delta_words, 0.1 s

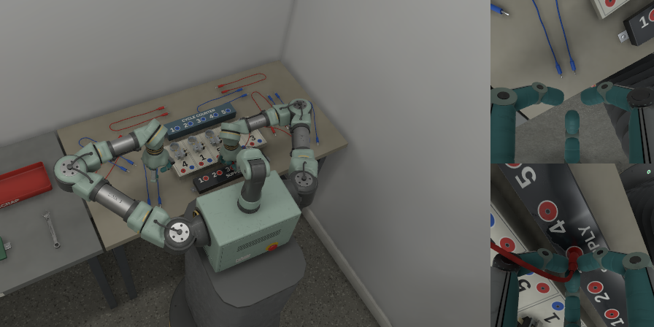R 115 1492 1038, 11 99 6, -50 11 -86, 7, tips 0 -13 130, 13 8 131, -6 4 128. L -173 1353 881, 0 100 0, 90 0 44, 23, tips 0 20 132, 17 -10 132, -17 -10 132. Base. Camera 1540, 9 81 57, 99 -11 0

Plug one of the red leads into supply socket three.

R right 4 tipnear 3 tipleft 6 close 7t500503500i493494495m500500500 L right 0 open 1t500500500i500500500m500500500
